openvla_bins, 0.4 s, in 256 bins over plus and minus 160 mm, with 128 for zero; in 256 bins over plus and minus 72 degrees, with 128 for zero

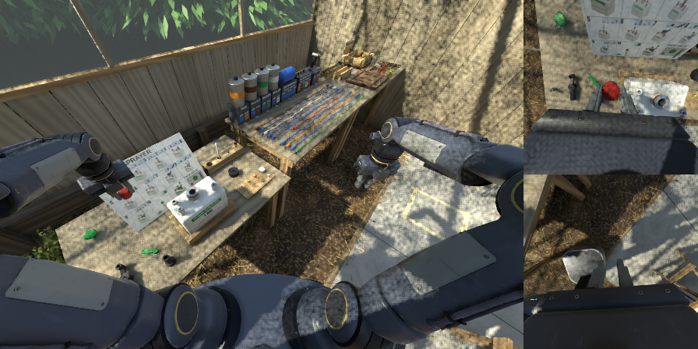R 360 34 621, -1 65 76, 100 1 1, 22. L -456 61 580, -15 53 83, 68 -55 48, 30. Base. Head 0 49. Camera 798, 0 -65 -76

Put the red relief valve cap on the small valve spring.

128 128 128 128 128 128 52 128 128 128 128 128 128 0 175 91 154 128 128
